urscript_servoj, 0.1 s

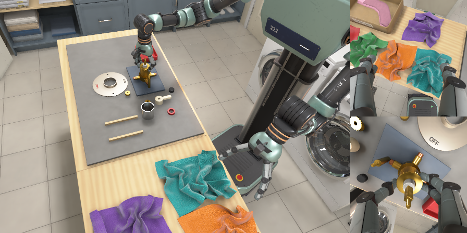R joints 10 43 89 42 -99 72, 459 -481 100, 0 0 -100, 29 -96 0, 41, tips 0 -29 145, 12 29 146, -12 29 146. L joints 24 0 113 0 -102 90, 603 239 269, 58 0 -82, 0 -100 0, 126, tips 0 75 145, 12 -74 147, -12 -74 147. Torso joints 782. Base. Camera 994 346 933, -43 -46 -78, -78 62 7
servoj([0.1796, 0.7461, 1.5542, 0.7402, -1.7337, 1.2637]) # right
rq_move(173) # right
set_thumb([0.000, -0.029, 0.145]) # right
set_index([0.012, 0.029, 0.146]) # right
set_middle([-0.012, 0.029, 0.146]) # right
servoj([0.4193, 0.0073, 1.9726, 0.0061, -1.7721, 1.5734]) # left
rq_move(0) # left
set_thumb([0.000, 0.075, 0.145]) # left
set_index([0.012, -0.074, 0.147]) # left
set_middle([-0.012, -0.074, 0.147]) # left
set_torso([0.782])
set_base([0.000, 0.000, 0.0000])

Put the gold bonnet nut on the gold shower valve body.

servoj([0.1866, 0.7374, 1.5457, 0.7306, -1.7373, 1.7465]) # right
rq_move(202) # right
set_thumb([0.000, 0.006, 0.129]) # right
set_index([0.012, 0.000, 0.136]) # right
set_middle([-0.012, 0.000, 0.136]) # right
servoj([0.4201, 0.0066, 1.9712, 0.0052, -1.7720, 1.5729]) # left
set_base([0.000, 0.000, 0.0002])
